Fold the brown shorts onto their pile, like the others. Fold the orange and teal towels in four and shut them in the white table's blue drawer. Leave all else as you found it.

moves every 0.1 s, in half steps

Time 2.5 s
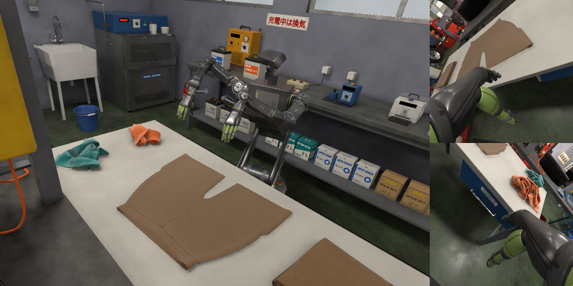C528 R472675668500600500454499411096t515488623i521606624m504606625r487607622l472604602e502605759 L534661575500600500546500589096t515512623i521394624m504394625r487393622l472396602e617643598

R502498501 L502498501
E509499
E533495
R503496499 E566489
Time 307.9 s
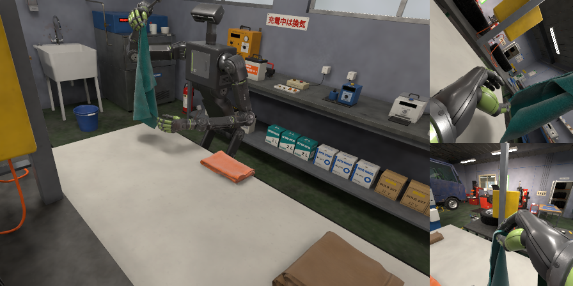C528 R419534601534566433449453428000t516545622i523559626m504558627r487549622l473551609e386580678 L443644580406486531531500595043t515482624i521424625m504424625r488424622l473422609e563653622

hold
L501496502
L503496500
hold
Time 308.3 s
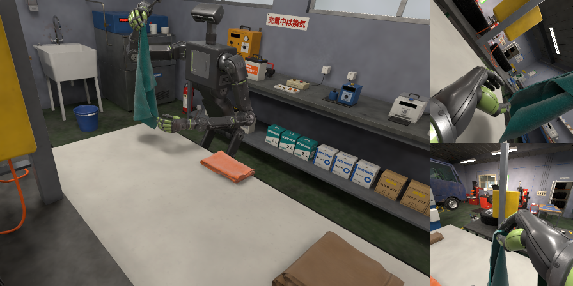C528 R419534601534566433449453428000t516545622i523559626m504558627r487549622l473551609e386580678 L443644580406486531531500595044t515482624i521424625m504424625r488424622l473422609e563653622

hold
hold
hold
hold
L491498502
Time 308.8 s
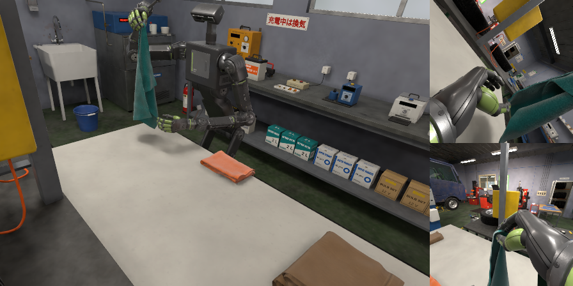C528 R419534601534566433449453428000t516545622i523559626m504558627r487549622l473551609e386580678 L443644580406487531531500595044t515482624i521424625m504424625r488424622l473422609e563653622

L480498503
L469496507
L465496510t500499500
L460496511i500501500
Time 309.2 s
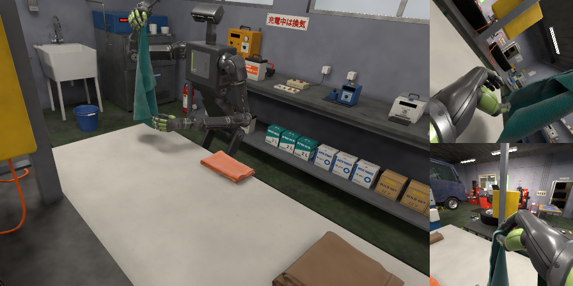C528 R419534601534566433449453428000t516545622i523559626m504558627r487549622l473551609e386580678 L436644581406486531531500595043t515482624i521424625m504424625r488424622l473422609e558654621

L460496511501500502500i500500501r500502500l500502500
L463496512t500491499i500504500m500503500
L464494513t500497500i500503500r500503500l500503500
L470494511t501488498i500508498m500504499
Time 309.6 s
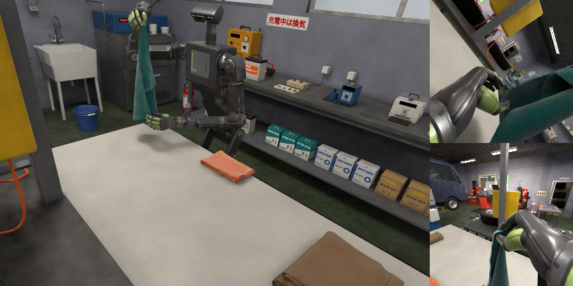C528 R419534601534566433449453428000t516545622i523559626m504558627r487549622l473551609e386580678 L427643584406485531531500595035t515477624i521427625m504427625r488426622l473424609e550656621

L479494509t500502501i500501500m500501500
L489496506
Lt499506501i500497501
hold
Lt500499500i500501500r500503500l500503500
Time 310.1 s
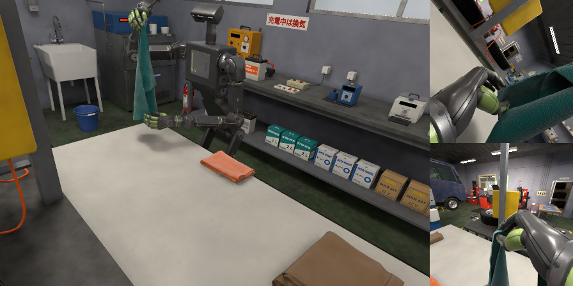C528 R419534601534566433449453428000t516545622i523559626m504558627r487549622l473551609e386580678 L425642585406486531531500595036t515479625i521428626m504427625r488427622l473425609e547656620

Lt501491498i500505499m500502499
Lt500498500i500503500m500503500
Lt501490498i500505499m500503500
Lt499499500i500502500m500503500r500503500l500504500
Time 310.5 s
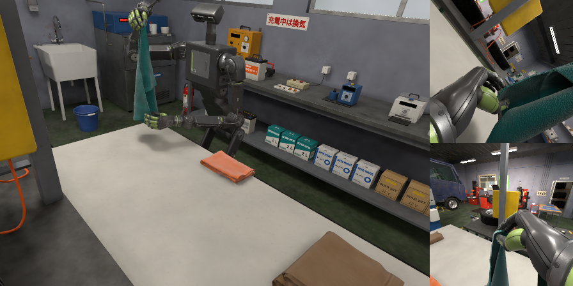C528 R419534601534566433449453428000t516545622i523559626m504558627r487549622l473551609e386580678 L425642585406486531531500595027t516473624i521432625m504430625r488430622l473428609e547656620

Lt500494499i500504500
Lt501482494i500511497m500506498
Lt500497500i500502500m500501500r500501500
Lt501490497i500506498m500504499r500504500l500503500
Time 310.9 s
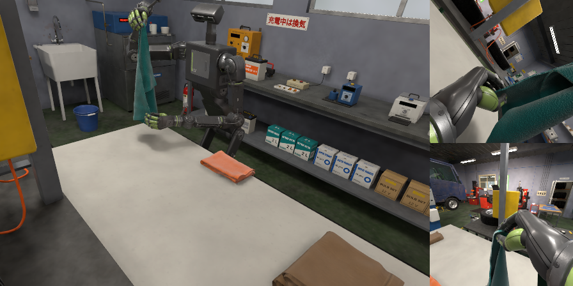C528 R419534601534566433449453428000t516545622i523559626m504558627r487549622l473551609e386580678 L425642585406486531531500595008t516460621i521440624m504435624r488433622l473431609e547656620

Lt499507503i500497501m500499501r500506500l500505500
Lt501489496i499507498m500504499r500506500l500505500
Lt503476488i499514495m500508497l500504500
Lt504470483i499518493m500510496r500502500l500503500
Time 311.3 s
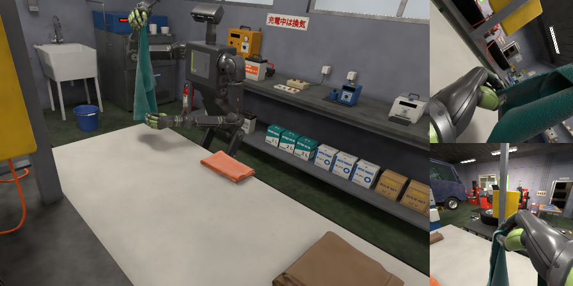C528 R419534601534566433449453428000t516545622i523559626m504558627r487549622l473551609e386580678 L425642585406486531531500595004t516458621i520442623m504437624r488439622l473437609e547656620

Lt505470483i499518493m500508498r500502500
Lt505470482i500520492m500507498r500502500l500502500
Lt505469482m501508498r500503500l500502500
Lt505468481i499523491m501509497r500503500l500503500
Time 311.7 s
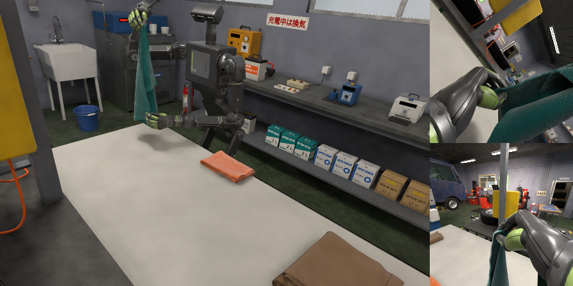C528 R419534601534566433449453428000t516545622i523559626m504558627r487549622l473551609e386580678 L425642585406486531531500595001t517456621i524441624m504441623r488441622l473439609e547656620

Lt503468480m500510496r500503500l500503500
Lt504467480i495523490m500511496r500503500l500503500
Lt507467479i501525489
Lr500502500l500502500
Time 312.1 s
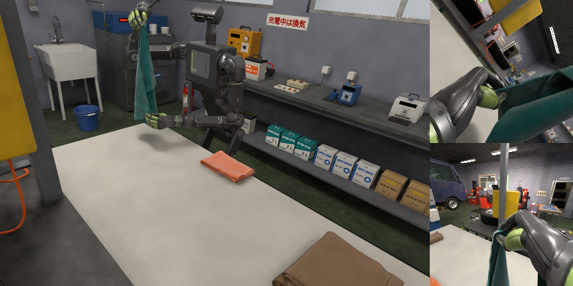C528 R419534601534566433449453428000t516545622i523559626m504558627r487549622l473551609e386580678 L425642585406486531531500595000t516456621i522441625m504442624r488445622l473443609e547656620

Lt505466479m500511496
hold
Lt506465478i498525488r500501500l500501500
Li498526488m501511495
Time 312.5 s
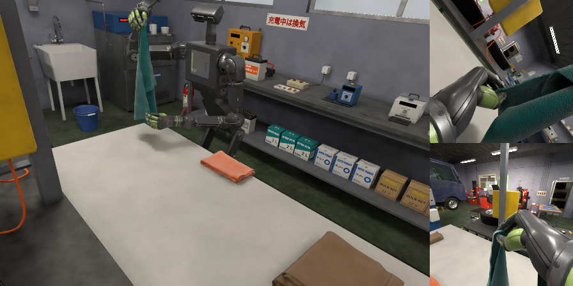C528 R419534601534566433449453428000t516545622i523559626m504558627r487549622l473551609e386580678 L425642585406486531531500595000t516457622i521441625m503443624r488447622l473445609e547656620

Lr500501500l500501500
Lt506464478
Lr500501500l500501500
Li498526488
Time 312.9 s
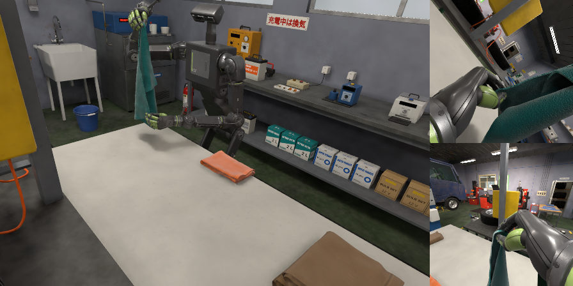C528 R419534601534566433449453428000t516545622i523559626m504558627r487549622l473551609e386580678 L425642585406486531531500595000t516456622i522441626m503443624r488448622l473446609e547656620

Li498527487m501512495r500501500l500501500
L503500500t506464477
hold
Lt506463477
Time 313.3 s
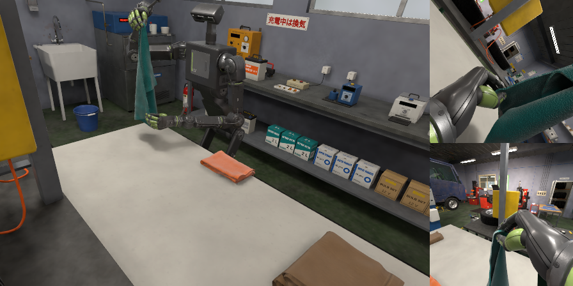C528 R419534601534566433449453428000t516545622i523559626m504558627r487549622l473551609e386580678 L425643585406486531531500595000t515456622i520441626m503443625r488449622l473447609e547656620

hold
hold
Li499528487
hold
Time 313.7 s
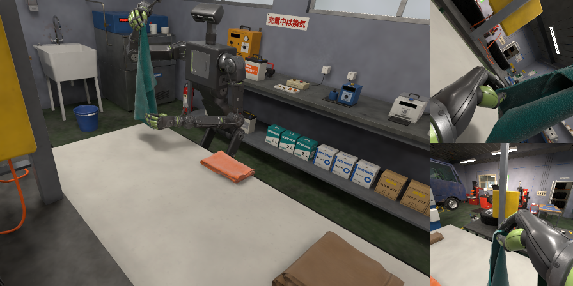C528 R419534601534566433449453428000t516545622i523559626m504558627r487549622l473551609e386580678 L425643585406486531531500595000t515456622i520441626m503443625r488449622l473447609e547656620

hold
Lr500501500l500501500
Lm502512494
hold
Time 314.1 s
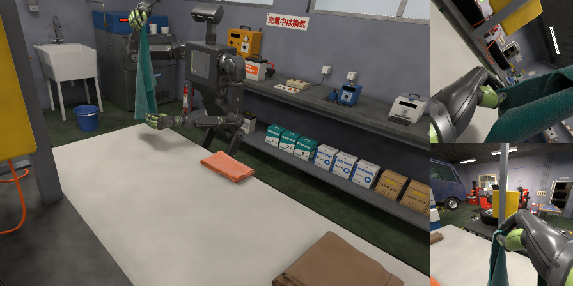C528 R419534601534566433449453428000t516545622i523559626m504558627r487549622l473551609e386580678 L425643585406486531531500595000t515456622i521442626m503443625r488449622l472448609e547656620

hold
hold
hold
hold
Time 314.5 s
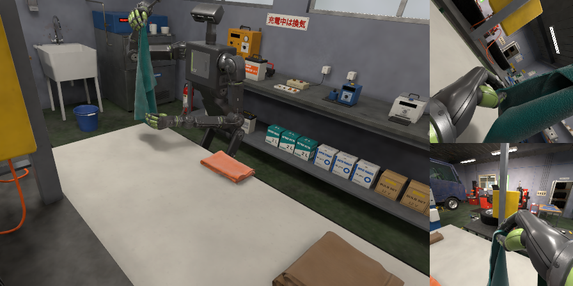C528 R419534601534566433449453428000t516545622i523559626m504558627r487549622l473551609e386580678 L425643585406486531531500595000t516456623i521442626m504443625r488450622l473448609e547656620

hold
hold
hold
hold
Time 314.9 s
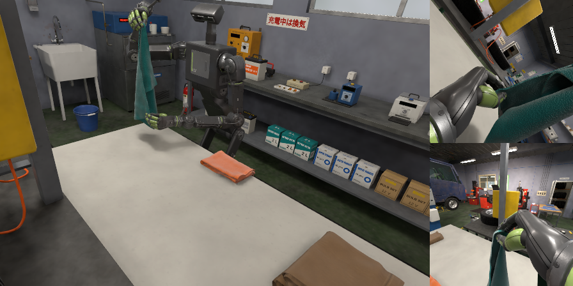C528 R419534601534566433449453428000t516545622i523559626m504558627r487549622l473551609e386580678 L425643585406486531531500595000t516456623i521442626m504443625r488450622l473448609e547656620

hold
hold
hold
R496500508 L508494494497506497500
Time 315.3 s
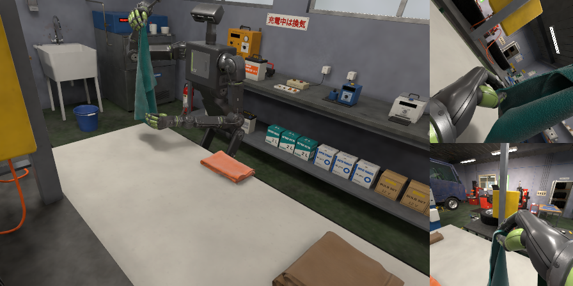C528 R419534601534566433449453428000t516545622i523559626m504558627r487549622l473551609e386580678 L425643585406486531531500595000t516456623i521442626m504443625r488450622l473448609e547656620

R490504516 L516490487493510495500
R483508521 L524486478491514495500
R477510526501500502500 L527480476488520492500
R473514530 L530476473487522490500
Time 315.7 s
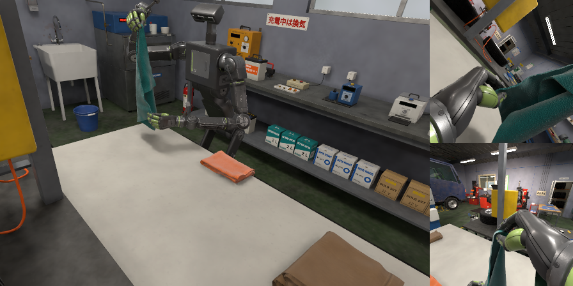C528 R415536605534566433450453427000t516545622i523559626m504558627r487549622l473551609e384583682 L429640581409493542541504591000t516457623i521442626m504443625r488450622l473448609e555650602

R471516531 L531472472485524491500
R471520531501500502500 L530468473484524490500
R472520533 L528468475484524490500
R474524531 L528466475484524490500
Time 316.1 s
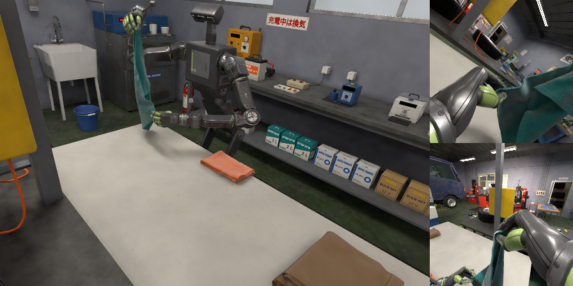C528 R408541611534567434450453427000t516545622i523559626m504558627r487549622l473551609e383588690 L436635575418505557557510581000t516457623i521442626m504443625r488450622l473448609e563636581

R473526530501500502500 L528462477484524490500
R473526530 L525460480484522490500
R474528528 L523458481484520490500
R474530528502498499500 L523456484484516493500
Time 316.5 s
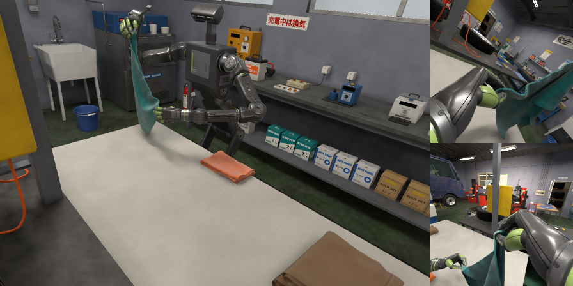C528 R402547617533568434450453427000t516545622i523559626m504558627r487549622l473551609e383595699 L442627571430519569571514569000t516457623i521442626m504443625r488450622l473448609e567620569

R474532528503496497500 L524454486482512494500
R476536527504496499500 L523450487482510494500
R476538527504498499500 L521444488482510494500e510438474
R477540526503498497500 L520440489481510495500
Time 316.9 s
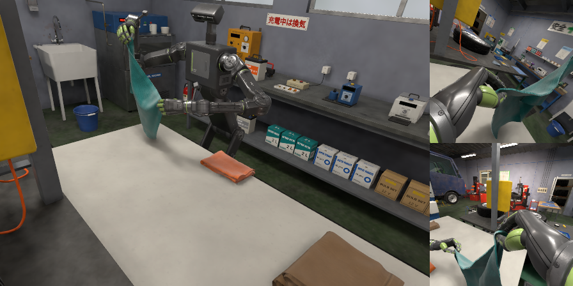C528 R396555623536569437452456424000t516545622i523559626m504558627r487549622l473551609e384601707 L447617567437531571577519560000t516457623i521442626m504443625r488450622l473448609e570607563

R477544526503498497500 L520438489481510495500
R477546526503498497500 L521436491482510494500
R479548525503496497500 L519430492482510494500
R479552525504496499500 L517428492481510495500
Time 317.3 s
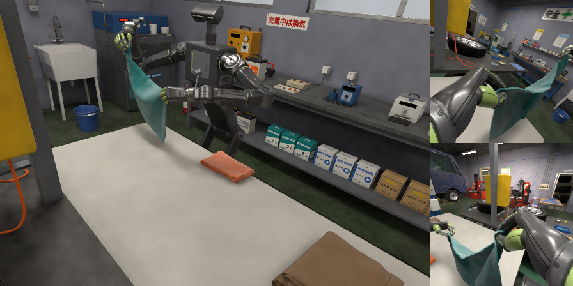C528 R391566628538570439452459422000t516545622i523559626m504558627r487549622l473551609e387609715 L451604565444544570582524551000t516457623i521442626m504443625r488450622l473448609e572597560

R480552523504498499500 L517426492481510495500
R481550521503498497500 L516428495483508495500
R484546518503498497500 L513434497485508494500
R488538517 L510446497486506496500
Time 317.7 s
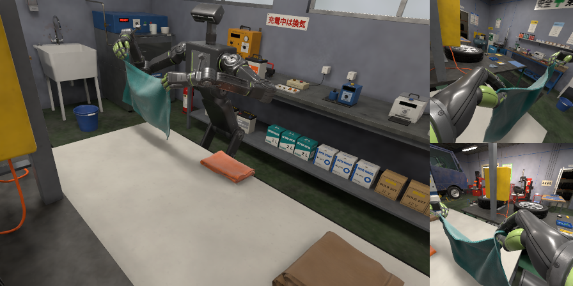C528 R387577632541571442453461420000t516545622i523559626m504558627r487549622l473551609e392615722 L454589563451556567587526542000t516457623i521442626m504443625r488450622l473448609e571591558

R493528513503498500500 L507458499490506498500
R498514507 L504476502
R500504503 L504490502
hold
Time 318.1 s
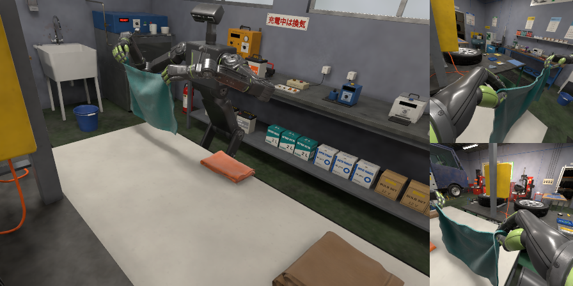C528 R385582634541571443454462420000t516545622i523558626m504558627r487549622l473551609e394617724 L455584562453559565588527539000t516457623i521442626m504443625r488450622l473448609e569589557

L501498502
hold
hold
R503496500
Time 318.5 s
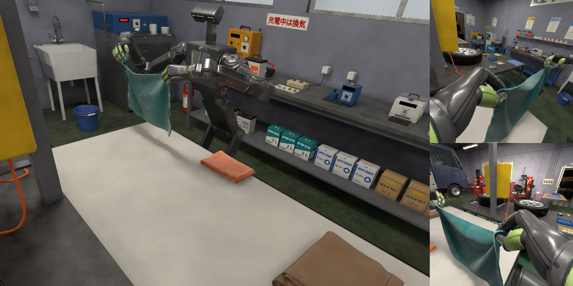C528 R386581634541571443454462420000t516545622i523558626m504558627r487549622l473551609e394617724 L455584562453559566588527539000t516457623i521442626m504443625r488450622l473448609e569589557

L500498503
hold
hold
hold
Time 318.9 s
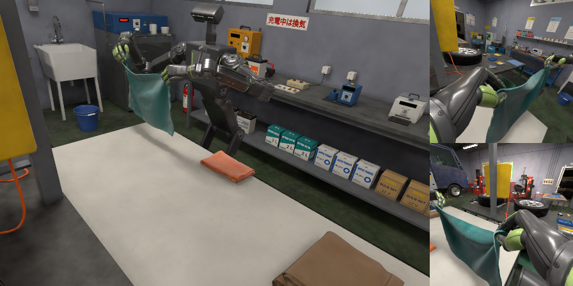C528 R386581634541571443454463420000t516545622i523558626m504558627r487549622l473551609e394617724 L455584562453559566588527539000t516457623i521442626m504443625r488450622l473448609e569589557

hold
hold
hold
hold
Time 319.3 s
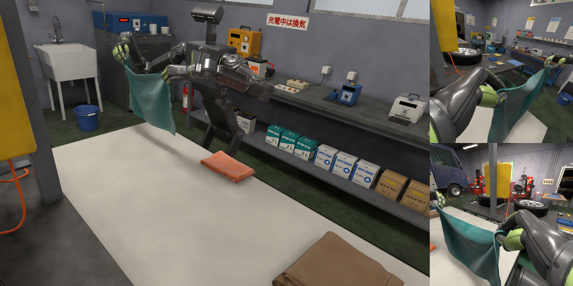C528 R386581634541571443454462420000t516545622i523558626m504558627r487549622l473551609e394617724 L455584563453559566588527539000t516457623i521442626m504443625r488450622l473448609e569589557

hold
hold
hold
hold
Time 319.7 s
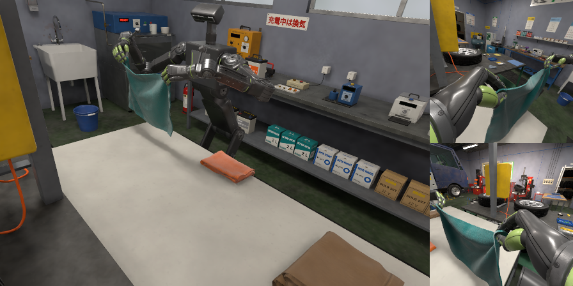C528 R386581634541571443454463420000t516545622i523558626m504558627r487549622l473551609e394617724 L455584562453559566588527539000t516457623i521442626m504443625r488450622l473448609e569589557

hold
hold
hold
hold
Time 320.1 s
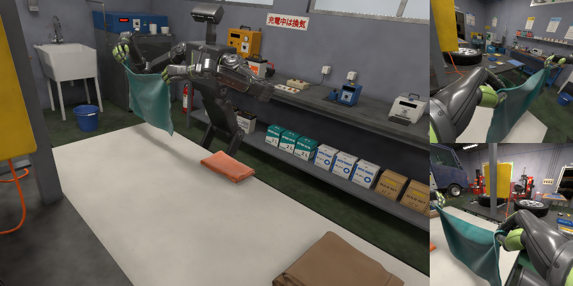C528 R386581634541571443454463420000t516545622i523558626m504558627r487549622l473551609e394617724 L455584562453559566588527539000t516457623i521442626m504443625r488450622l473448609e569589557

hold
hold
hold
hold
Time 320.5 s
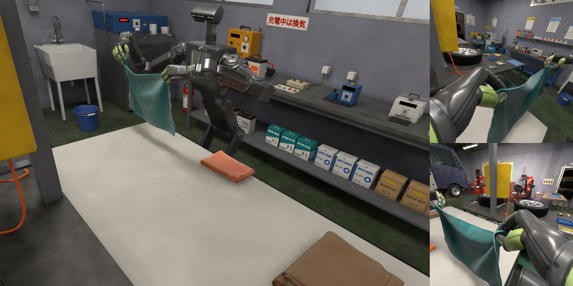C528 R386581634541571443454463420000t516545622i523558626m504558627r487549622l473551609e394617724 L455584562453559566588527539000t516457623i521442626m504443625r488450622l473448609e569589557

hold
hold
hold
hold
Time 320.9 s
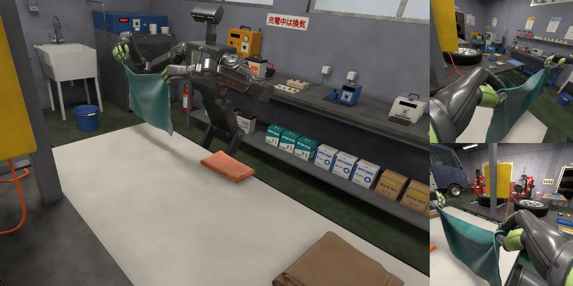C528 R386581634541571443454463420000t516545622i523558626m504558627r487549622l473551609e394617724 L455584562453559566588527539000t516457623i521442626m504443625r488450622l473448609e569589557

hold
hold
hold
hold
